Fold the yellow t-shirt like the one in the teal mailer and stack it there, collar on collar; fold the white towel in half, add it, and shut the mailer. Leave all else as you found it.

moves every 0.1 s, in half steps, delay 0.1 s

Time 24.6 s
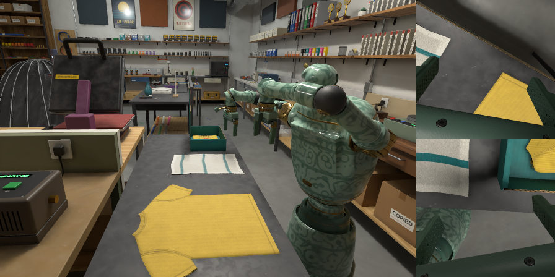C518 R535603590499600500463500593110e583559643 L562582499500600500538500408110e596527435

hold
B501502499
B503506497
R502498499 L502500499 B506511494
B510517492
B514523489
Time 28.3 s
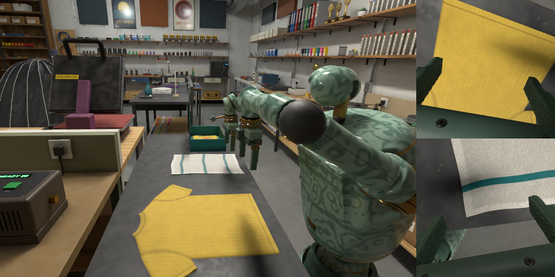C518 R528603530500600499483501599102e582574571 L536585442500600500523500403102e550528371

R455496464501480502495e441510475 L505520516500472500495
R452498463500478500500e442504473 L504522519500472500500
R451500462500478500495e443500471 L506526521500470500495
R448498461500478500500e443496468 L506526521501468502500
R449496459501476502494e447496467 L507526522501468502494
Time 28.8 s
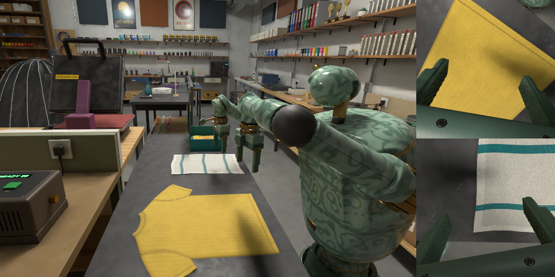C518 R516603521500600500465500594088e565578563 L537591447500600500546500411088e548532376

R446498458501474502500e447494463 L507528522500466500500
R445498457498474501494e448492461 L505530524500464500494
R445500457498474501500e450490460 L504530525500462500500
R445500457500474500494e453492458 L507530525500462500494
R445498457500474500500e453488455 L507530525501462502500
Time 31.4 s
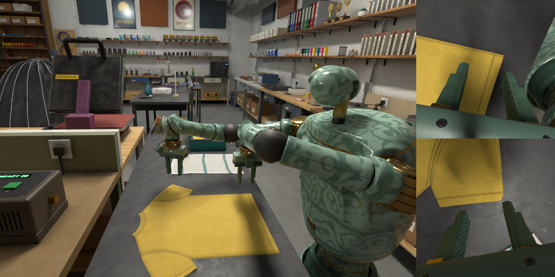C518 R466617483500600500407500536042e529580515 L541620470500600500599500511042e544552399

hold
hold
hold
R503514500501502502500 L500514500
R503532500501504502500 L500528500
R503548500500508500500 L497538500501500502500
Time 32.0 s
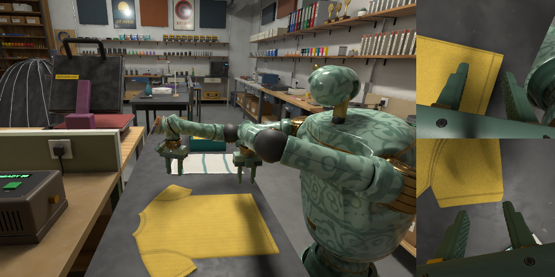C518 R466618483500600500407500536042e529581515 L541621470500600500599500511042e544552399

R503550500500508500500 L497540500
R504548499500508500500 L499540498
R504540499500508500500 L500534500502500499500
R503524500 L500518500
L500506500
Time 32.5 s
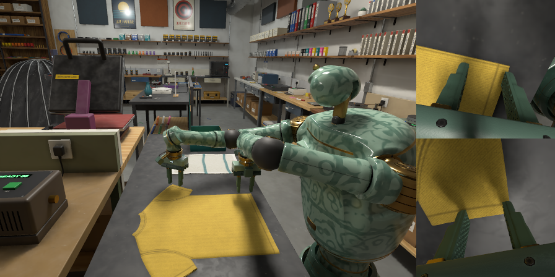C518 R467630483500600500409500542042e530588515 L540631470500600500599500511042e543558400

hold
hold
R502500499
R502502499 L500500500
R502504499 L502504499
R500506500 L502506499
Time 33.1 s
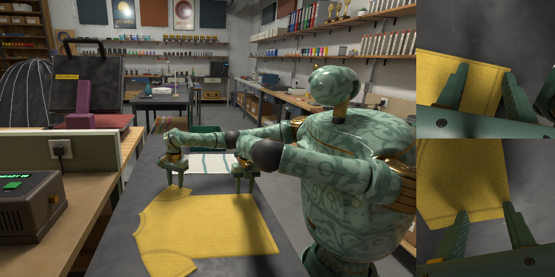C518 R467632483500600500410500543042e530589515 L540632470500600501599500511042e543559400

R501506502
R503504500 L500504500
R503504500 L501504502
R500506500 L503506500
R500506500
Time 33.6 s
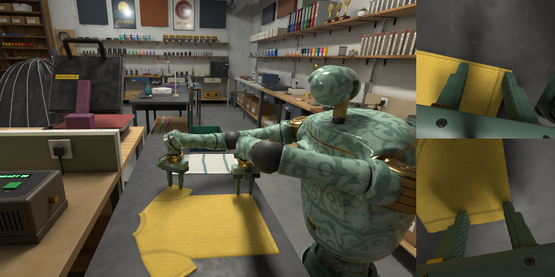C518 R467633483500600500410500543042e531589515 L540633470500600501599500511042e543560400

L502502499
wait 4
L500500500
L500502500
L500504500
L500506500
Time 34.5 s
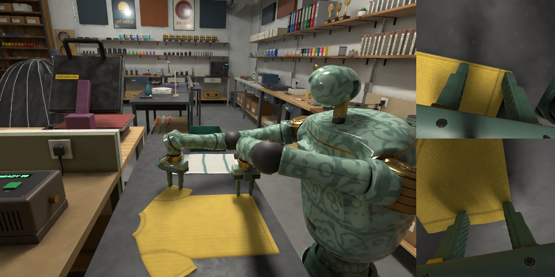C518 R467634483500600500410500543042e531590515 L540634470500600501599500511042e543560400

L500506500
R500506500
hold
L500504500
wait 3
R500504500
R500504500500500500493 L500506500500500500493
hold
L500504500
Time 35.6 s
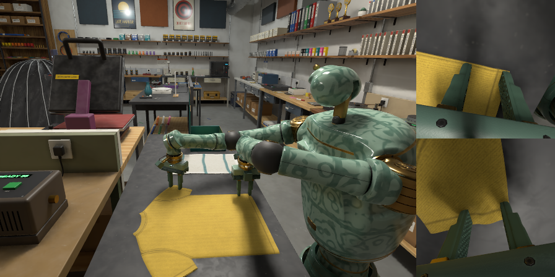C518 R467634483500600500410500543035e531590515 L540634470500600501599500511035e543561400

R501506502
R501506502501500502497 L500504500500500500497
hold
R500506500500500500494 L500506500500500500494
hold
R498504501500500500496 L500504500500500500496
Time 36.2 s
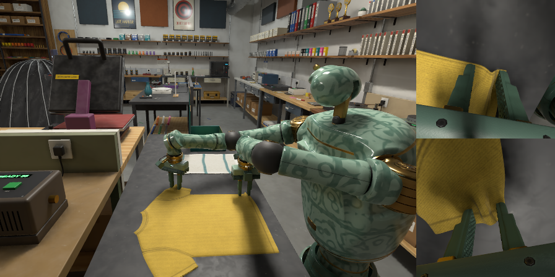C518 R467634483500600500410500543027e531590515 L540634470500600501599500511027e543561400

hold
R501506502500502500495 L502506499500500500495
R501506502
R501506502501500502496 L500504500498500501495
hold
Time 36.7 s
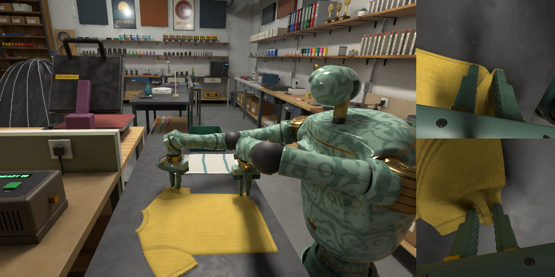C518 R467634483500600500410500543018e531590515 L540634470500600501599500511019e543561400

R500506503500500500494 L500506500500500500496
hold
R498506501500500500497 L500504500500500500497
hold
L500506500
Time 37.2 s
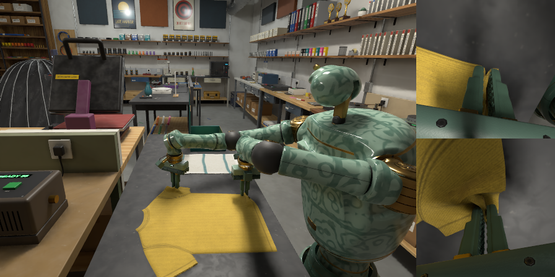C518 R467634483500600500410500543005e531590515 L540634470500600500599500511007e543561400

hold
hold
hold
hold
hold
L500504500
hold
hold
L502506499
R501504502
hold
R500506500
L500504500
hold
L500506500
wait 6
L500504500
hold
hold
L502506499
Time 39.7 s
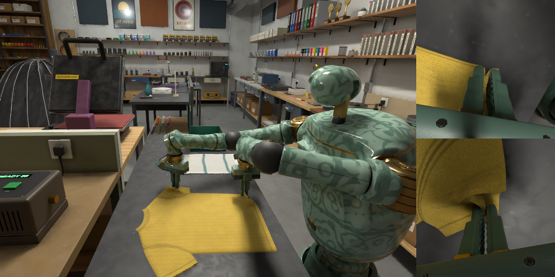C518 R467634483499600500410500543005e531590515 L540634470500600500599500511007e543561400

hold
hold
hold
L500504500
hold
L500506500
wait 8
L502504499
hold
L500506500
hold
hold
hold
hold
hold
hold
L500504500
hold
hold
L500506500
hold
hold
hold
R500496500500498500500 L502500499503502500500
R500488500 L502496499504502502500
R502480499501496502500 L500492497506502501500
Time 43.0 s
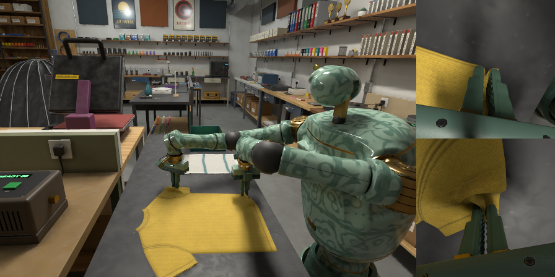C518 R467633483500600500409500542005e531590515 L540634470500600501599500511007e543561400

R505474496500494503500 L502488499506500501495
R505472494500494503500 L502486496506502501500
R504472492500494503500 L502486496506502501500
R503472490500494503500 L501486494506502501500
R504470485498494501500 L501486494507502500500
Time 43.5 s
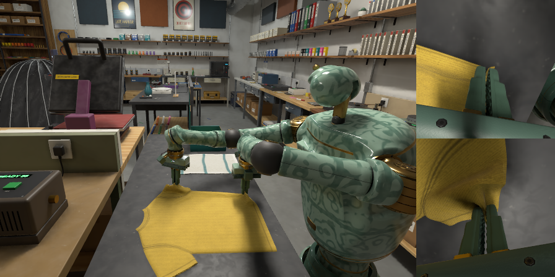C518 R468627482498600500408498538005e531587517 L540631469499600506600500509003e542559396

R505470484500494500500 L501486492507502500500
R504470482500494503500 L502486489508502501500
R504470479500492503500 L502486489508502501500
R506470478500492503500 L502486489508502501500
R506470475500488503500 L500486487510502500500
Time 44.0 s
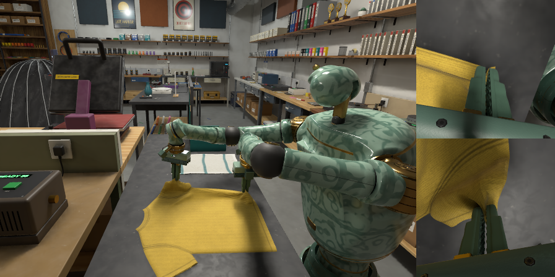C518 R469620477496600499405496532005e529584516 L540628467499599513600500508003e541558389

R505470474501484504500 L502486486513502500500
R507472470501482504500 L502488483513502500500
R506474465499482506500 L503488480513502500500
R507476462499482506500 L501490479513504500500
R507478460501482504500 L501490479512504499500
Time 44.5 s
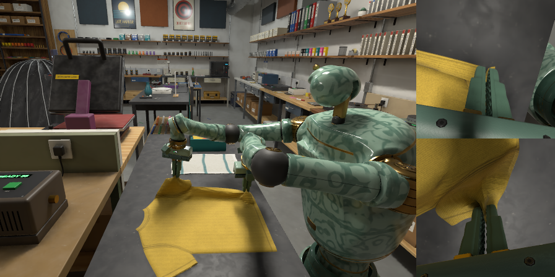C518 R470613470492600498402493519005e528580513 L540625463498597523600500506003e539559379

R507480460500484503500 L501492479510502500500
R507480462500486503500 L501492479510502500500
R507482462500488503500 L500492480510502500500
R505484464501488504500 L500494480508502501500
R505486464501488504500 L501494482508502501500
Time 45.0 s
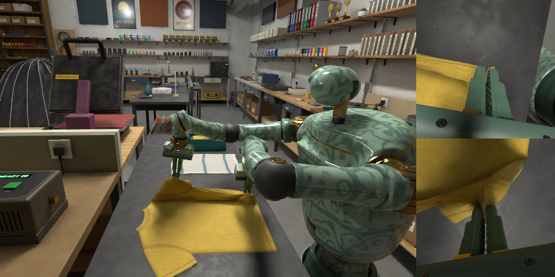C518 R471608460489599497401489506004e527578507 L540622457499595533600500503003e539561368

R506486468500488503500 L502494483508502501500
R506490478 L500496487
hold
hold
hold
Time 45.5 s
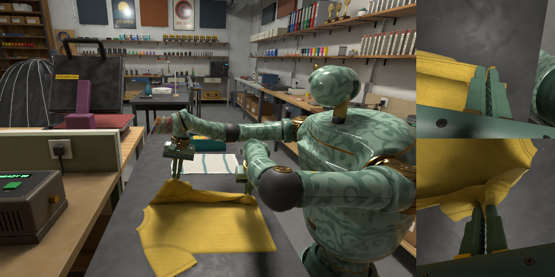C518 R472605453487599497401487498004e526577503 L540622454499593538600501502003e540562362

hold
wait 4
R501500484500494503500 L502500496504500499500
R501500469499488506500 L502500489510500500500
R503502460499486506500 L502500483510500500500
R504504459501486504500e500514470 L502500483510500500500
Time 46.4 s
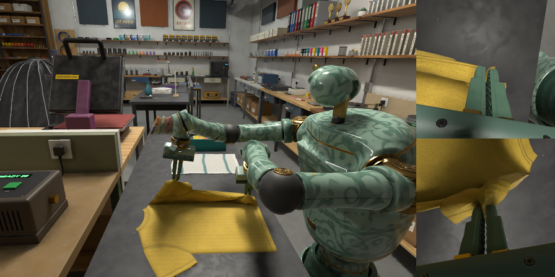C518 R472605451486599496401486494004e526577502 L540622453499592540600500502003e541564359

R504508459501484504500 L502500486510500500500
R503510458499484506500 L502502486513500500500
R502510456498482507500 L502504483514500499500
R503514458500480507500 L502504483514500499500
R503518458500480507500 L501504484516500501500
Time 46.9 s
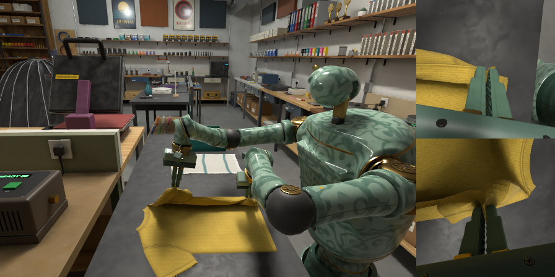C518 R473608440482598493404481480004e526581494 L541622449499587550600500502003e543569350

R503518460500480507500 L501504484516500501500
R502520463499480506500 L502506486513500500500
R502522466499482506500 L502508486513500500500
R501526469499484506500 L500508487513500500500
R501530472501486504500 L502510489510500500500
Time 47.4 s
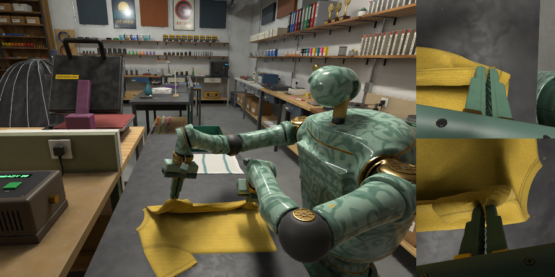C518 R473613429478597490410476464004e527585487 L541624445499580560600500502003e548576340

R501532474500486503500 L503510490510500500500
R501532479500486503500 L501510492510500500500
R501532482500488503500 L501510492510500500500
R502532483500488503500 L501510492508500501500
R502530486498488504500 L501510494508500501500
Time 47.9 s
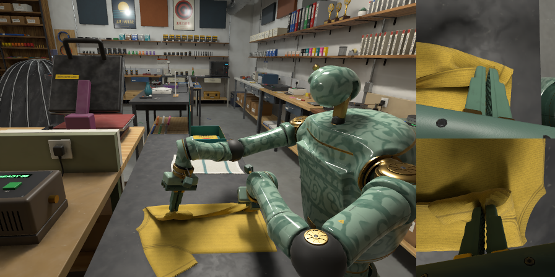C518 R473622423477597487416474453004e529590483 L541627442498574567600500503003e552581334

R502526489500490503500 L501510494507500500500
R499516496500494503500
hold
R501500502
hold
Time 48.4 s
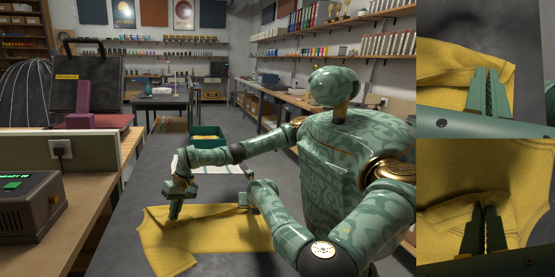C518 R472627421476596485420472447004e530593483 L541629441499570571600500502003e555585331

hold
hold
R501500504 L500500507
R502502509502500499500 L500498513
R501504512 L499498516
R503502510502502499540 L501498514498500501540
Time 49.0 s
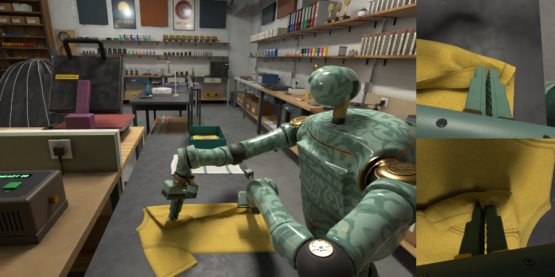C518 R473628422476596486420472447004e530593483 L541629442499571571600500502003e554585332

R502500506 L502500509498500501540
R502500503500500500500 L501500504500500500540
L500500500501500502512
R500498500
L502498499500500500500
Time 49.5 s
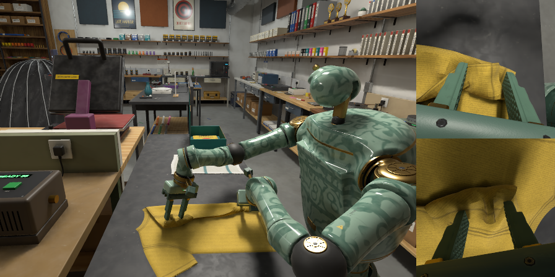C518 R473628423477596486420473447044e530594485 L540629444498571571600500502045e553585334

hold
hold
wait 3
R504486499 L503492490
R506474498499502498500 L503484480
R508464497499504498500 L502478473
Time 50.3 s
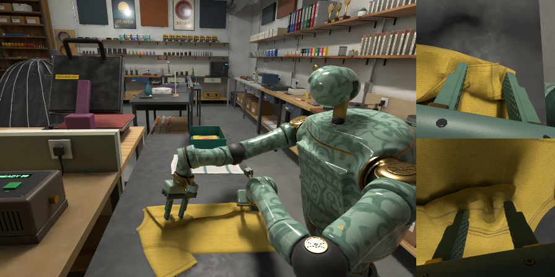C518 R473627423477596486420473447044e530593484 L541628443498571571600500502045e553585333

R507462500500504497500 L501476472
R508460501500504497500 L499472468497500500500
R511458504501506494500 L498466464494500499500
R514454509502510493500 L491462459492498499500
R514450515504512492500 L486458455489496498500
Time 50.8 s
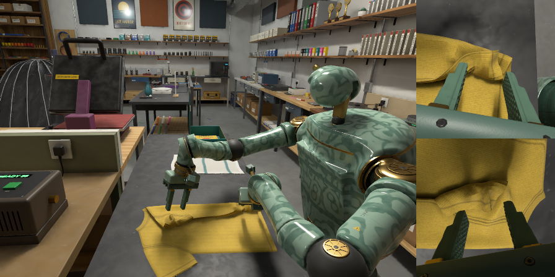C518 R475618423479597487417475451044e529588484 L540622435498572569600500503045e557579327

R514450525506512491500 L478452451488494497500
R517450535504514489500 L471450449486494498500
R518450544504514489500 L463448448487494500500
R517450550503512490500 L459446449486494498500
R518452554503512490500 L455444451488496497500
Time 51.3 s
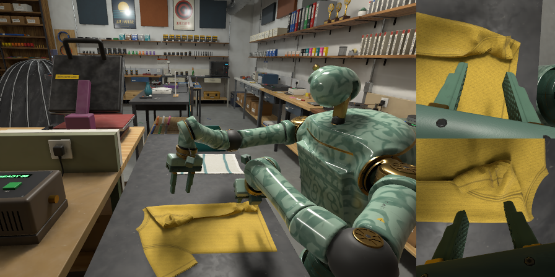C518 R479605430486599492410484460044e526578488 L534609422496579561600499508045e561568321

R518456557503512490500 L454444452489496498500e509454496
R518460557503510490500 L452448453489496498500
R518462557504508492500e503450553 L452452456489496498500
R518466557504508492500 L454454459490496500500
R514468552502508493500 L457456463493496500500
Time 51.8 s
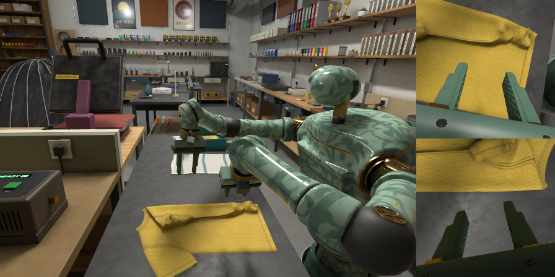C518 R483594444492600496406491468044e526567501 L522596409496585553599498512045e563558320

R511480532501506494500 L475472477
R504492512 L491490492497498500500
R501500502502500499500
hold
hold
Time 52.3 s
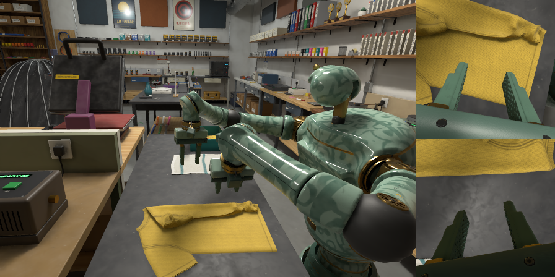C518 R485590451496600497404495472044e526562507 L516590404495587550599498514045e563554321

R502498499
L501500502
hold
L501500502
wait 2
R501504494498508501500 L508504507497510502500
R497510490496516501503 L512510513495518504500
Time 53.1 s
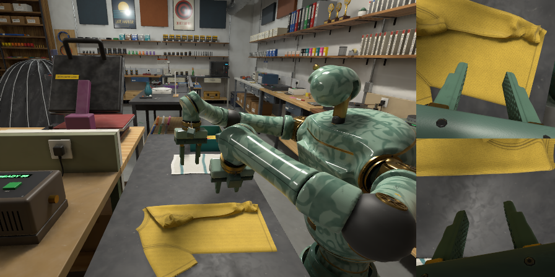C518 R485590451496600497404495472044e526562507 L516590404494587550599498514045e563554321

R498512487496518501500 L516512518494522505500
R498512487496520501500 L516512518494522505500
R496512485497520502500 L516512518493524508500
R496512485496522501500 L516512518493526508500
R496514485496522501500 L516514521492526506500
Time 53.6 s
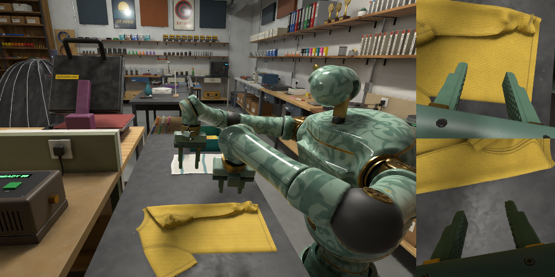C518 R484593448494600495401494488047e526564506 L519593409499589545600503495045e560553325

R496516485496524501500 L516514521492528506503
R497516482496526501500 L519516521492530506500
R497516480496526501503 L520516523492530506500
R497516480494526502500 L521518524492532509500
R496518481494528502500 L521518524492532509500
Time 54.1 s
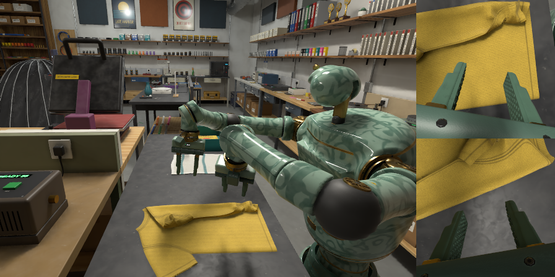C518 R483597443493599492401494510050e526566503 L523597414505592538595507469048e555552330

R494518479494530502500 L522518526490534507500
R494518479494530502500 L522518526489534508500
R494520479494530502500 L522520526490536510500
R496520478494530502504e499518488 L523520527490536510500
R496518478494530502500 L523520527490536507500
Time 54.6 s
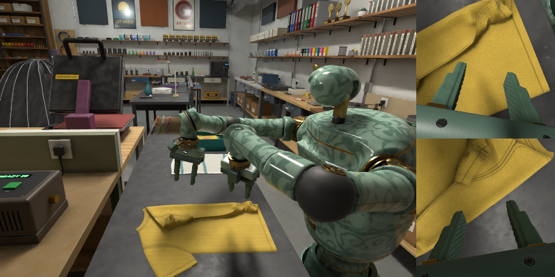C518 R481602438489599490407494536050e526568501 L528603421508596528580510441048e551550338

R494518479494530502505 L522518526490534507500
R494518479494530502500 L522518526490534507500
R497518480494528502506 L521518524492534509500
R496518481494528502500 L520518523492532509500
R496518481496528501500 L520516523490530507500
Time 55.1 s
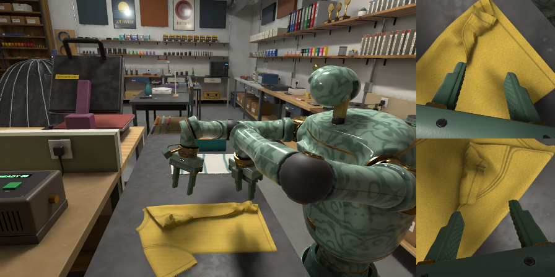C518 R480608432485598488420495560056e525571498 L534608428508598517557509418048e546548349

R496516481496526501500 L520516523490530507500
R497514482494524502500 L517516522492528506500
R496514485494522502500 L519514521493526508500
R498512484496520501503 L517512520493526508500
R498512484497520502500 L516512518494526505500
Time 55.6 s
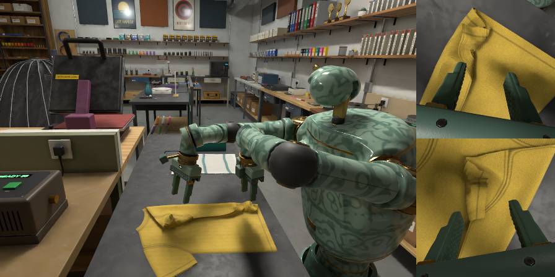C518 R478612428482598488436498577056e525573494 L538612434505600507533505406048e544546359

R498512487497520502500 L515512516494524505503
R496512488496520501500 L515512516494522505500
R498510487496518501500 L512510516495520506500
L508506511
R500502497500504500500 L505502504498504501500
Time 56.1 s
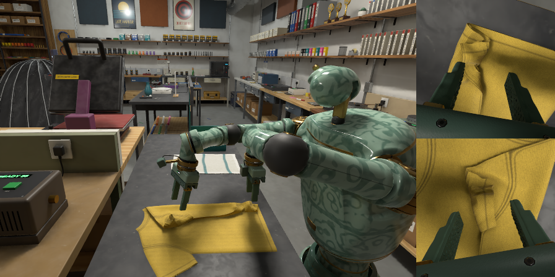C518 R477616424479597488451500587059e526574491 L542616438500600501512500401051e543545367

hold
hold
hold
hold
R501510494500500500504 L500510507500500500506
R502522489500500500509 L499522516500500500515
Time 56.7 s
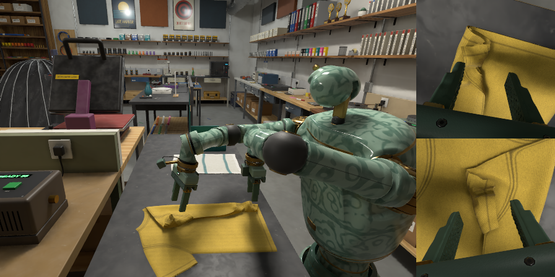C518 R477616424479597489453500588059e526574491 L542616438500600500511500401051e543545368

R502534486 L499530518
R500536487 L499534516500498500504
R503540490 L500536510
R502540496 L501538504
R502538499 L501534502
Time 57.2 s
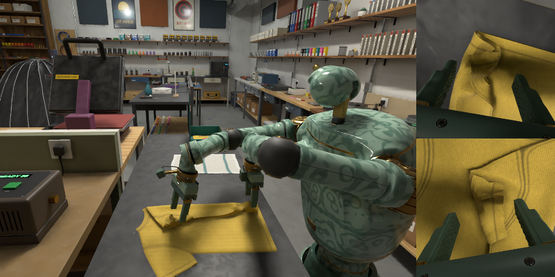C518 R477624421479597489453500588068e526579488 L542624442500600500511499401070e541549373

R500530500 L501528502
R500518500 L500516500
hold
hold
L503498500
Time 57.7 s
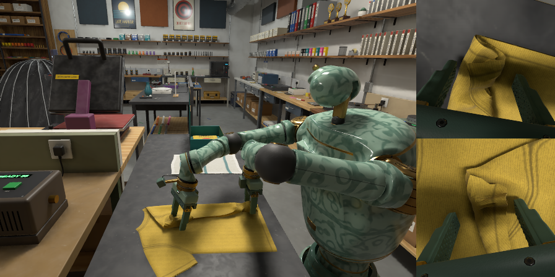C518 R477631421479597489453500588068e527582488 L542630442500600500511500401070e540553374

R502498499498500501493 L503500500503500500491
R503498498 L500500497
R505498494500500500490 L501498494500500500490
R506498491 L501498492
R506498491500500500491 L503498490500500500491
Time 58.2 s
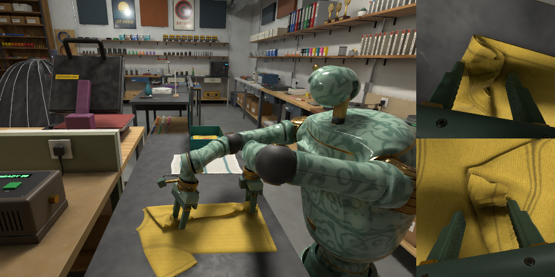C518 R477631420479597488453500588053e527583488 L542630442500600500511500401053e540553373

R506498491 L503500490
R506498491500500500491 L501500492500500500491
R507498492 L502500493
R507498492500500500491 L504498492500500500492
R506498491 L503498490
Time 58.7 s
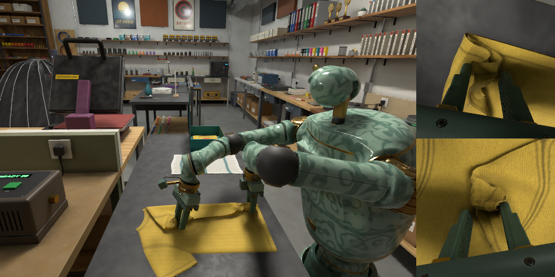C518 R478631418479597488453500588026e527582486 L542630439500600501511501401027e540553371

R506498491500500500490 L501498492500500500490
R506500491500500500490 L501500492
R506500491500500500492 L501500492498500501492
R506498491 L501498492
R507498492501500502495 L502498493500500500495
